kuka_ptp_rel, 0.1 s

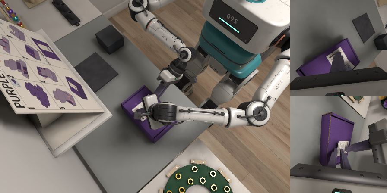R joints 81 19 -93 112 38 -90 3, 520 -20 904, 67 2 -74, 74 2 67, 13. L joints 76 14 -72 60 91 -72 22, 597 -22 893, 7 -50 -86, -35 -82 45, 0. Torso joints 334. Base. Camera 786 244 1767, -26 -32 -91, -76 64 0

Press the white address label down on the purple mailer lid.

R: PTP_REL {A1 0.31, A2 0.02, A3 0.42, A4 1.54, A5 0.46, A6 -1.41, A7 0.63}
L: PTP_REL {A1 0.00, A2 0.04, A3 0.00, A4 0.08, A5 -0.01, A6 0.01, A7 0.05}
